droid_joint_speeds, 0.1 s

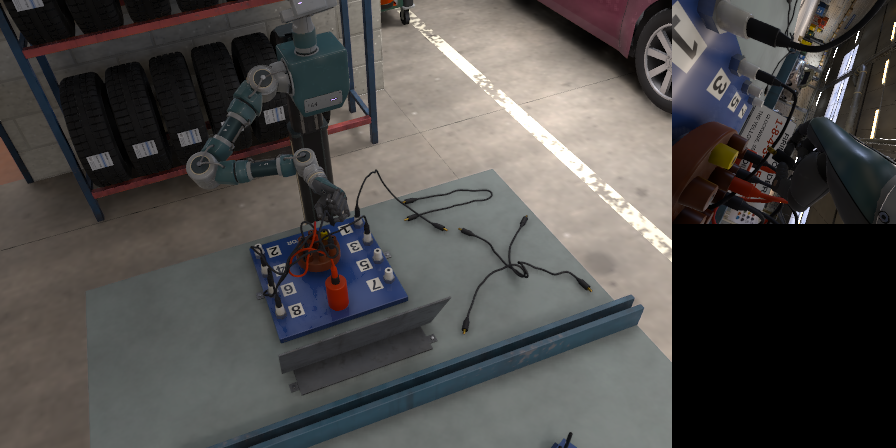R joints 47 52 -69 128 -12 -64 1, 568 -134 135, 82 -49 -30, 52 85 2, 3, tips 19 36 106, 18 62 108, 6 46 62, -10 43 55, -22 42 51. Torso joints 720. Base. Camera 1777 -446 1283, -71 19 -68, 34 94 -9

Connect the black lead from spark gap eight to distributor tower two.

[-0.02, 0.01, 0.01, -0.12, -0.02, 0.13, 0.03, 1.00, 0.000, 0.000, 0.000, 0.000, 0.000, 0.000, 0.000, 0.000, 0.000, 0.000, 0.000, 0.000, 0.000, 0.000, 0.000, 0.000, 0.000, 0.000, 0.00]
